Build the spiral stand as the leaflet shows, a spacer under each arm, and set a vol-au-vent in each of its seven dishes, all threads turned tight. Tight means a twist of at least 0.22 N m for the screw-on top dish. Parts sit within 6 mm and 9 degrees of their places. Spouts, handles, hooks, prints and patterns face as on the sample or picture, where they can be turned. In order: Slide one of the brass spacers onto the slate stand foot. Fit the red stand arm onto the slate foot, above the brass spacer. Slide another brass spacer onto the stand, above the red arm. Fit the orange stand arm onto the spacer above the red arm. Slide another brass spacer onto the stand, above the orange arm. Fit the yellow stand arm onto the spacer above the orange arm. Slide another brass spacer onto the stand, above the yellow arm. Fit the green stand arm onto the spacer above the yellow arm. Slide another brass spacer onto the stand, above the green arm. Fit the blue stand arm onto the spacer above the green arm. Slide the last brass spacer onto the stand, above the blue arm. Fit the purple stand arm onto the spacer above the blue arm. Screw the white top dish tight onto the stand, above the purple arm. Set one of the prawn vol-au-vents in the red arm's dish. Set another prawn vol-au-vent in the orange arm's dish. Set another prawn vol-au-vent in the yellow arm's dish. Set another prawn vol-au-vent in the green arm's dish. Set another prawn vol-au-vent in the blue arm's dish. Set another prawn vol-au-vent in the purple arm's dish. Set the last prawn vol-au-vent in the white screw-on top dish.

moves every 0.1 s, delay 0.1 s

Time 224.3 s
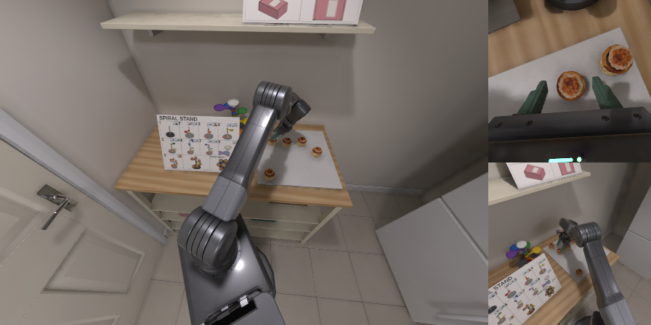C550 R539668443453586518536500593069e517569369 E476550

R499516500
R499520499
R500518499
R500515499
R499511499
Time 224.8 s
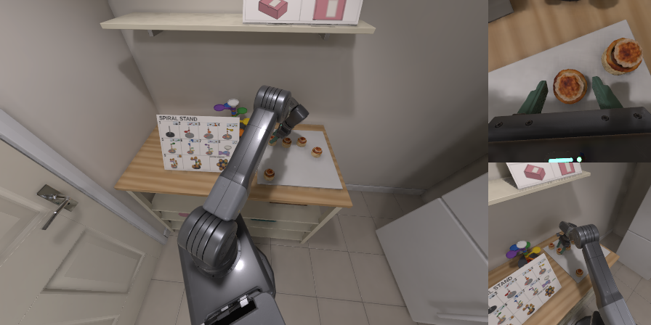C550 R539677443453586517536501593069e518575371 E476550

R499505498
R499502498
R500501499
R500500499500500500497
R500499499500500500496
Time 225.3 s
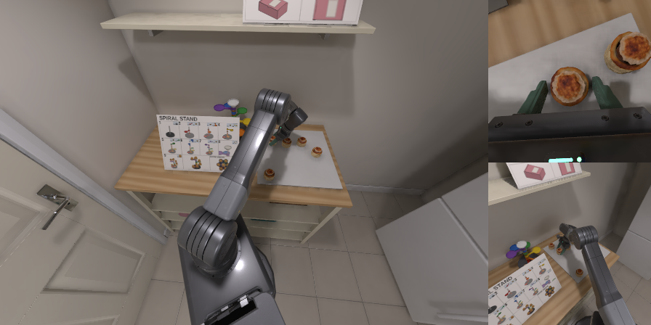C550 R539680443453586518536500593069e518577372 E476550

hold
R499499498500500500497
hold
R499499499500500500497
hold
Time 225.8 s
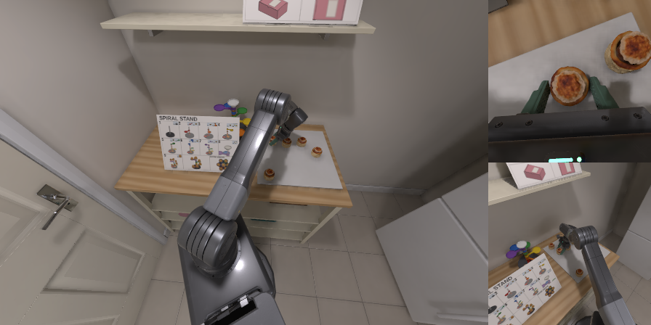C550 R539680443453586517536501593059e518577372 E476550

R500499499500500500497
hold
R500499499501500500497
hold
hold
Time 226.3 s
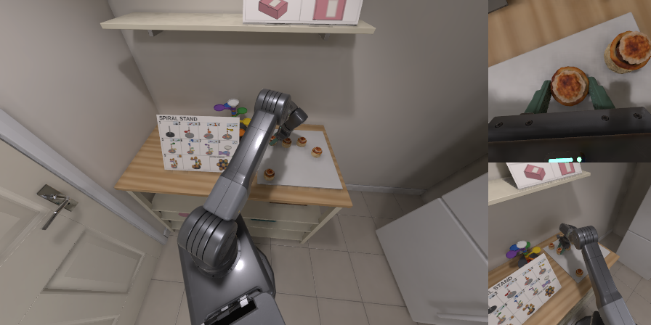C550 R539680443453586518536500593055e519577372 E476550

hold
hold
R498487498
R495475498500498500500
R485469497500494499500
R473472496500491500500
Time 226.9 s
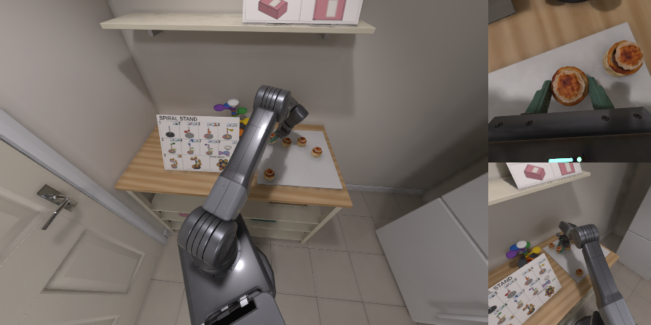C550 R536672443453587516532500595054e516571370 E476550

R460477495500488500500
R453482495500486500500
R450485494500486500500
R450485494500486500500
R450486497500485500500
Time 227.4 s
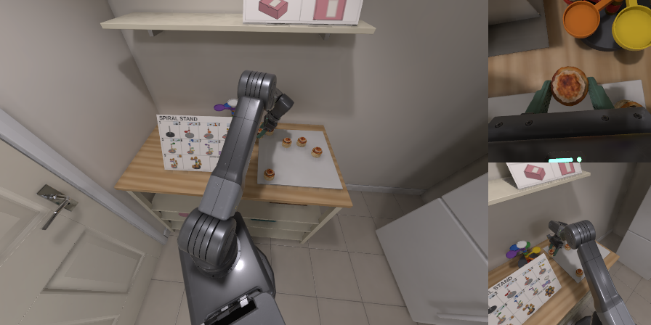C550 R512662441450587504507500600054e502560370 E476550

R451489502500485500500
R455494514500488501500
R461499523500490501500
R472503524500493500500
R483503519500496500500
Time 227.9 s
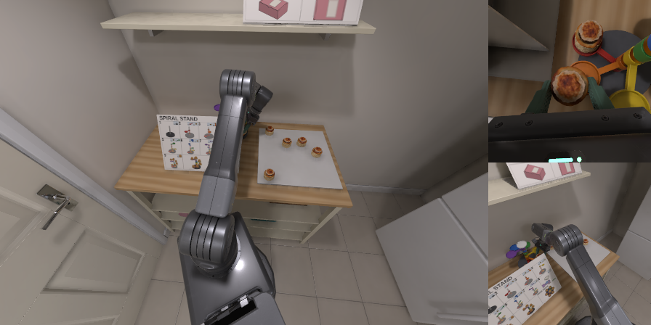C550 R489660449451587492485500599054e489565376 E476550

R493501510
hold
hold
hold
R500504499
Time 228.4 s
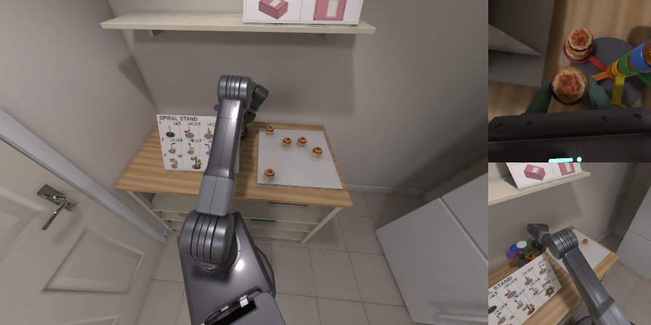C550 R488661452450586492484500599054e488568378 E476550

R500508499
R500509499
R499507498
R499504498
R499502499500500500515
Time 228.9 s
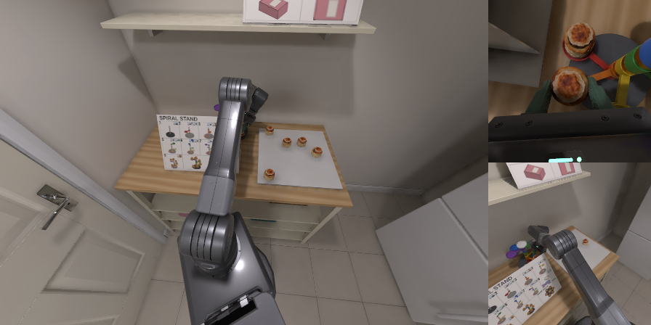C550 R488665452450586492484500599054e489570379 E476550

R500501499
hold
hold
hold
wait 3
R505489499
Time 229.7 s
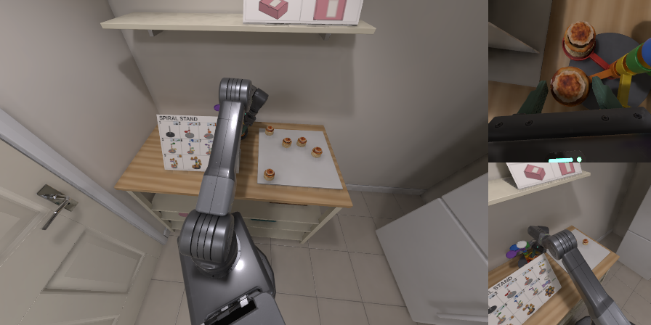C550 R488666452450586492484501599069e489570379 E476550

R512478499
R519470491
R523469482
R524476469
R522485459
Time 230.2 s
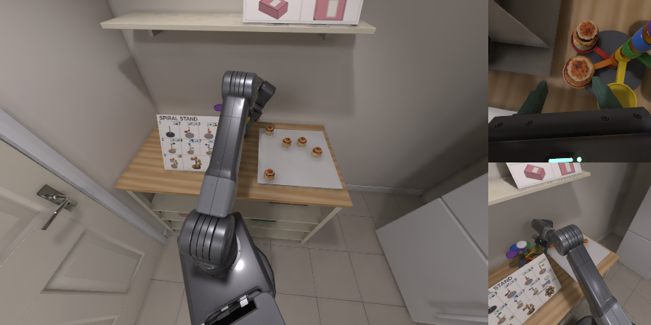C550 R499652442450586492484500599069e493560372 E476550

R521492455
R521496454
R520500453
R519503453
R518506453
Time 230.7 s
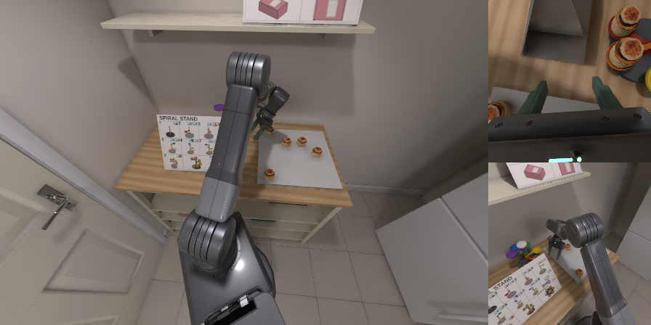C550 R510652420450586492484500599069e500545359 E476550

R518508453
R518509453
R519509454
R518509454
R518511454
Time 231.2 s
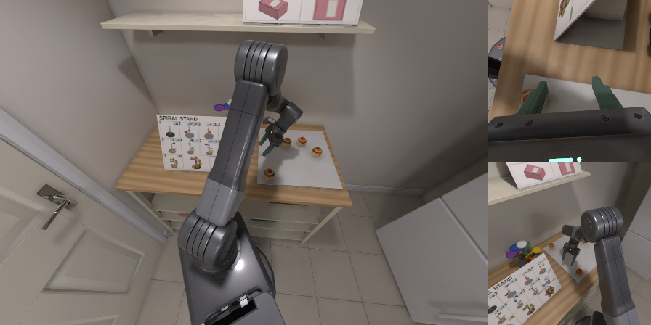C550 R520657394450586492484500599069e506539350 E476550

R517517457
R516522462
R512521473
R507517483
R503510491
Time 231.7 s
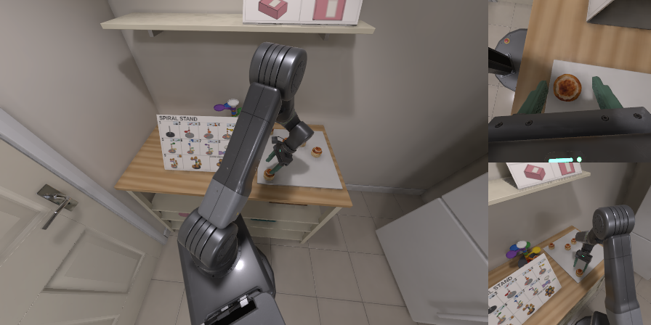C550 R528667377450586492484500599069e515541347 E476550

hold
hold
hold
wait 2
R500500500
hold
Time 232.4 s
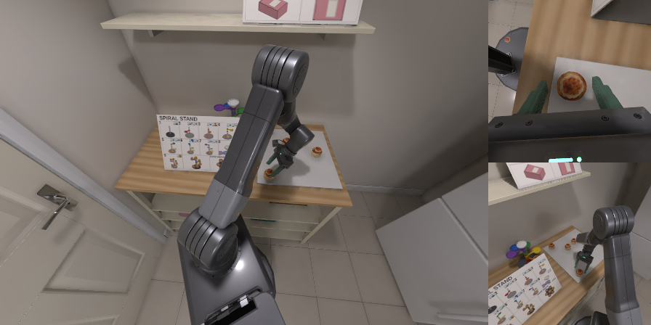C550 R528668377450586492484500599069e515541347 E476550

hold
R499499499
hold
R499501499
R499508500
R499515500
R499519500
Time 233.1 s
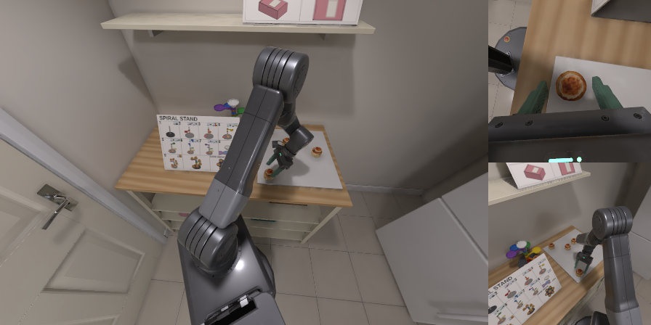C550 R528673377450586492484501599069e516544349 E476550

R499520500
R499516499
R499511499
R499506499
R500503499
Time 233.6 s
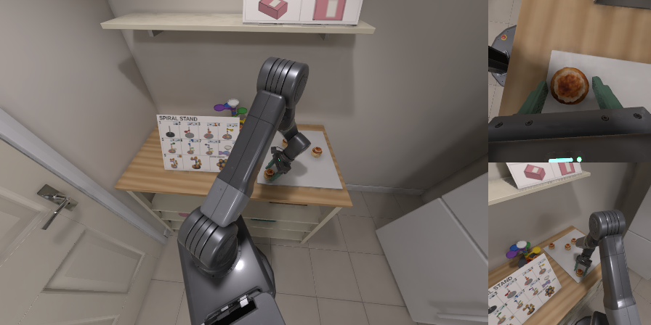C550 R528680377450586491484501599069e519549353 E476550

R500501499
hold
R499499500500500500497
R499499500500500500496
hold
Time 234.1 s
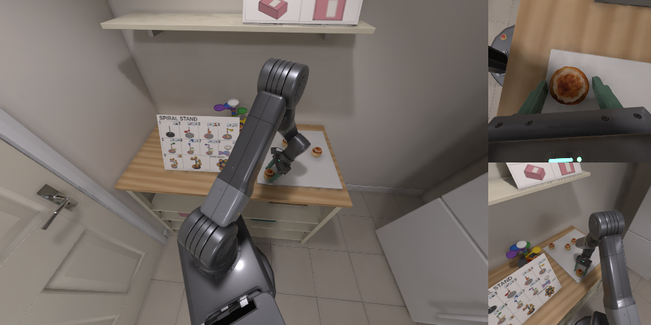C550 R528680377450586491484501599069e519549353 E476550

hold
hold
R500499499501500500497
hold
R499500499500500500497
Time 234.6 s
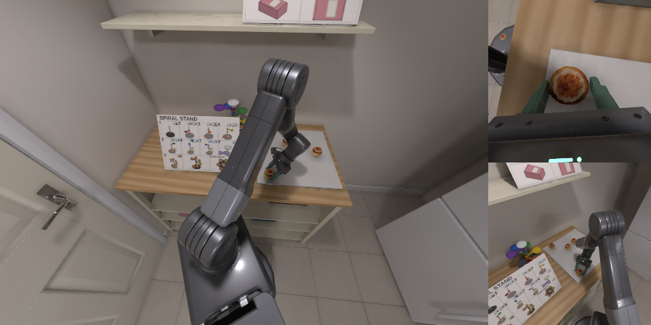C550 R528680377450586492484500599062e519549353 E476550

R499500499
R499499499500500500497
hold
R500499499500500499497
hold
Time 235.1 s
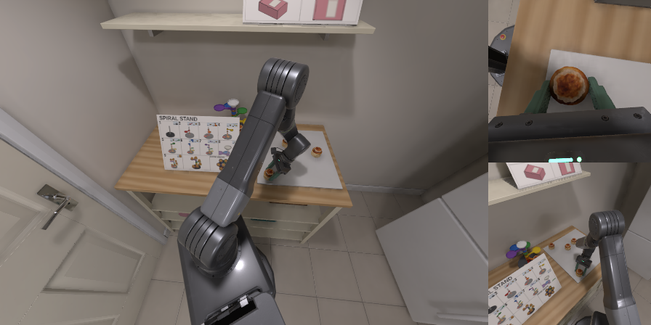C550 R528680377451587492484500599055e519549353 E476550

R499499499500500500500
hold
hold
R499487501500501500500
R499474504500502500500
R496471516500504500500
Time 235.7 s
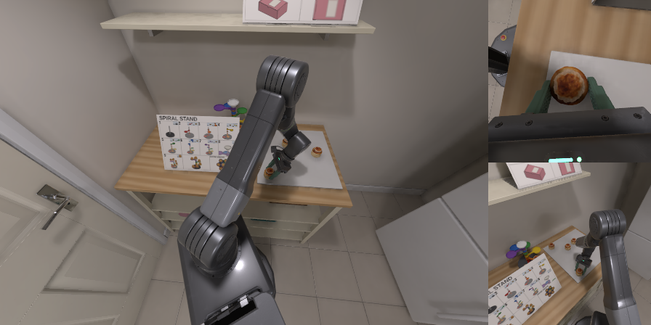C550 R528675378451587493486500599054e517545350 E476550

R494474532500507500500
R491479549500510500500
R490483559500512500500
R489484563500513500500
R489484563501513500500
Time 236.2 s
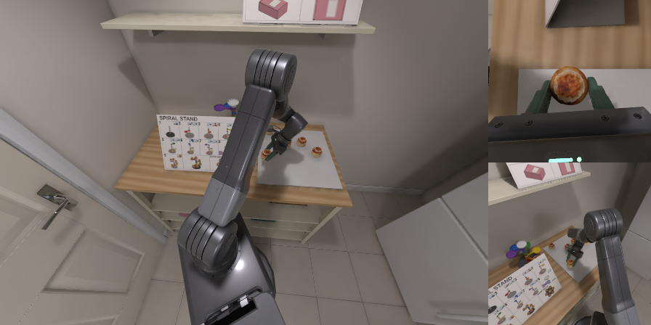C550 R523663405450587502505501600054e510545355 E476550

R488485563501513500500
R489484563501514500500
R489484563501514500500
R489484563501513500500
R487486563501513500500
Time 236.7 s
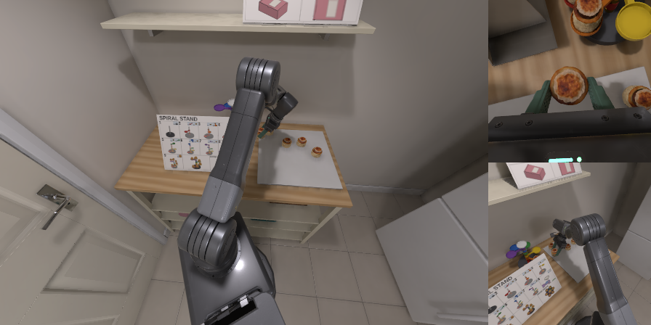C550 R517655440452587514529501596054e504553365 E476550

R484488561501513500500
R475493555501511500500
R468499547501509500500
R469503533501506500500
R476504519501504500500
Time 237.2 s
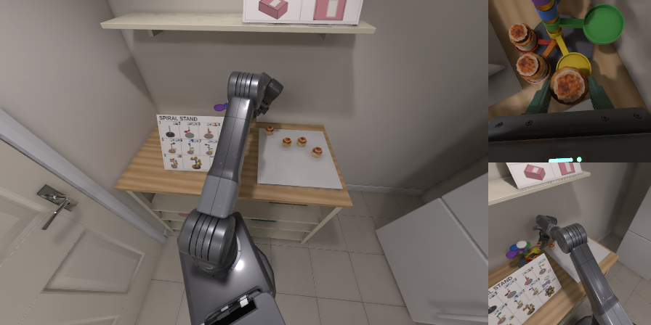C550 R504653468456587522546501589054e495565375 E476550

R488502507
hold
R500499499
hold
R499500499
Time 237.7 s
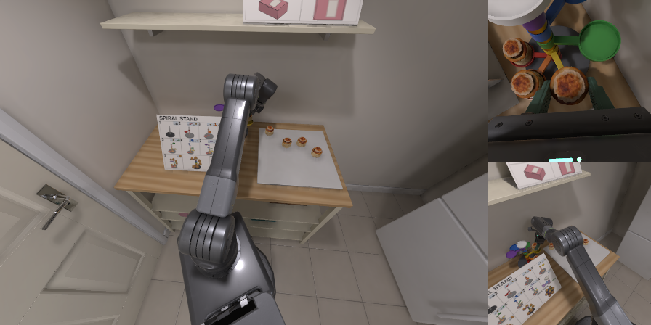C550 R501654470456587524548500588054e493566376 E476550

R500505498
R500511498
R500511498
R500507499500500500515
hold
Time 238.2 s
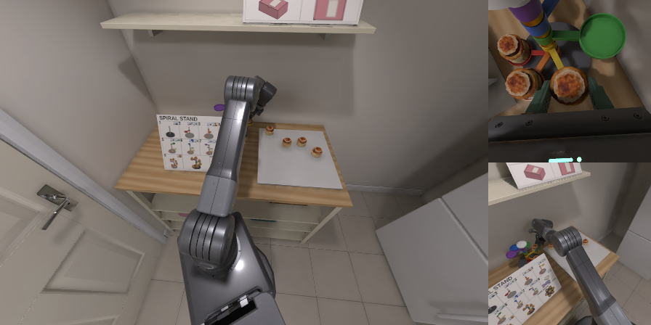C550 R501658470456587523548500588054e494569377 E476550

hold
hold
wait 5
R499499498
hold
hold
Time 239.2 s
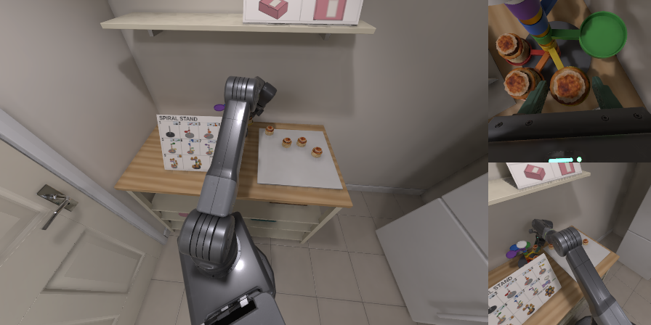C550 R501658470456587524548500588069e494568377 E476550

hold
R511496492
R524492485501500501500
R536491479501501502500
R543494475501502502500
R546497474502503503500
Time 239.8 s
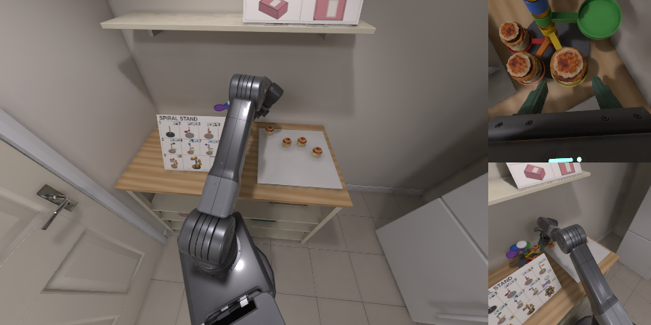C550 R513656464455586525549500587069e502564372 E476550

R547501474503503505500
R547503475503503505500
R547504475503503505500
R546504475503504505500
R546506475503504505500
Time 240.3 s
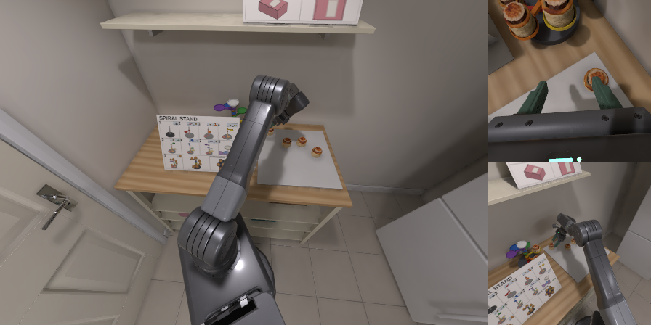C550 R539657450449580533554500584069e520565365 E476550

R544512476503503504500
R540519478503503504500
R530521483
R518518489501501501500
R507509495
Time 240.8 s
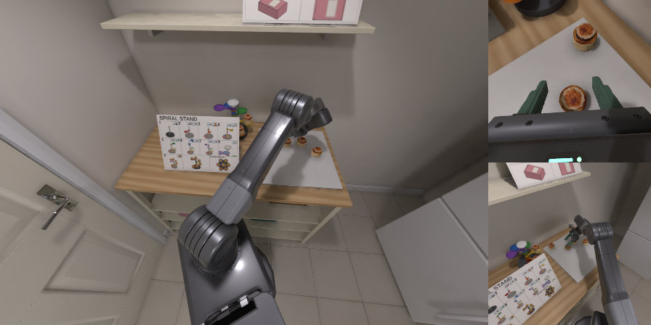C550 R560666439446574539558500581069e533574361 E476550

R502502498
R500499499
hold
R499500499
R499507500
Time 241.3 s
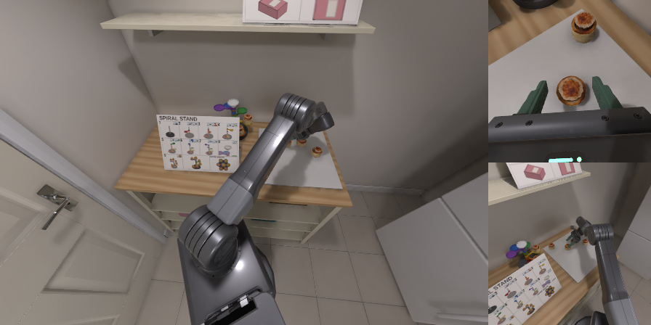C550 R561668439446574539559500581069e534575361 E476550

R498515500
R498520500
R499519499
R500515499
R500511499
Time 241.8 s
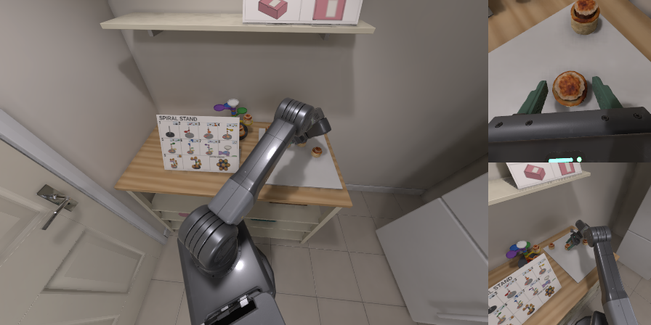C550 R561678439446574539559500581069e535581363 E476550

R499506499
R499502499
hold
R500500499500500500497
R500500499500500500496
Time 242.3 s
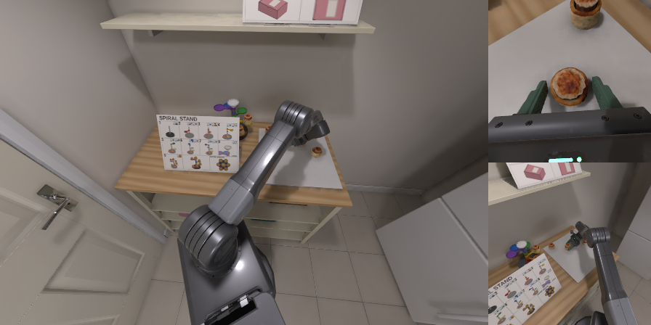C550 R561680439446574539559500581069e535583363 E476550

hold
hold
R499498499500500500497
hold
R499499499500500500497
